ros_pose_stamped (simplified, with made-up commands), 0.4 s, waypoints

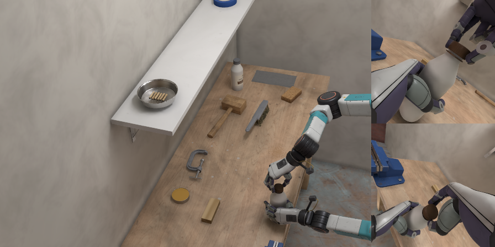R 510 -310 188, 0 0 -100, 95 -30 0, 36, tips 4 20 121, 25 68 123, 10 74 123, -7 29 65, -17 31 57. L 510 -330 79, -6 -96 -28, -100 7 -3, 55, tips 14 -9 122, 21 -83 123, 4 -76 123, -13 -80 120, -28 -83 106. Camera 1259 799 1661, -25 -72 -64, -92 40 -8
right_pose: {position: {x: 0.5099, y: -0.3095, z: 0.1884}, orientation: {x: -0.806, y: -0.592, z: 0.000, w: 0.001}}
right_gripper: {position: 0.0359}
right_thumb: {thumb_x: 0.0038, thumb_y: 0.0201, thumb_z: 0.1209}
right_index: {index_x: 0.0248, index_y: 0.0678, index_z: 0.1228}
right_middle: {middle_x: 0.0099, middle_y: 0.0741, middle_z: 0.1235}
right_ring: {ring_x: -0.0072, ring_y: 0.0290, ring_z: 0.0651}
right_little: {little_x: -0.0169, little_y: 0.0307, little_z: 0.0569}
left_pose: {position: {x: 0.5100, y: -0.3300, z: 0.0788}, orientation: {x: 0.540, y: -0.592, z: 0.418, w: 0.428}}
left_gripper: {position: 0.0553}
left_thumb: {thumb_x: 0.0145, thumb_y: -0.0089, thumb_z: 0.1218}
left_index: {index_x: 0.0215, index_y: -0.0826, index_z: 0.1230}
left_middle: {middle_x: 0.0044, middle_y: -0.0758, middle_z: 0.1235}
left_ring: {ring_x: -0.0127, ring_y: -0.0802, ring_z: 0.1198}
left_little: {little_x: -0.0277, little_y: -0.0827, little_z: 0.1062}

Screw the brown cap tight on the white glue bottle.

right_pose: {position: {x: 0.5113, y: -0.3095, z: 0.2107}, orientation: {x: -0.803, y: -0.596, z: -0.008, w: 0.006}}
right_gripper: {position: 0.0627}
right_thumb: {thumb_x: 0.0148, thumb_y: 0.0080, thumb_z: 0.1219}
right_index: {index_x: 0.0239, index_y: 0.0873, index_z: 0.1229}
right_middle: {middle_x: 0.0067, middle_y: 0.0901, middle_z: 0.1231}
right_ring: {ring_x: -0.0084, ring_y: 0.0303, ring_z: 0.0729}
right_little: {little_x: -0.0181, little_y: 0.0318, little_z: 0.0691}
left_pose: {position: {x: 0.5099, y: -0.3303, z: 0.0788}, orientation: {x: 0.540, y: -0.592, z: 0.418, w: 0.428}}
left_gripper: {position: 0.0886}
left_thumb: {thumb_x: 0.0153, thumb_y: 0.0068, thumb_z: 0.1215}
left_index: {index_x: 0.0214, index_y: -0.1004, index_z: 0.1195}
left_middle: {middle_x: 0.0044, middle_y: -0.0988, middle_z: 0.1228}
left_ring: {ring_x: -0.0126, ring_y: -0.0990, ring_z: 0.1195}
left_little: {little_x: -0.0282, little_y: -0.0964, little_z: 0.1014}
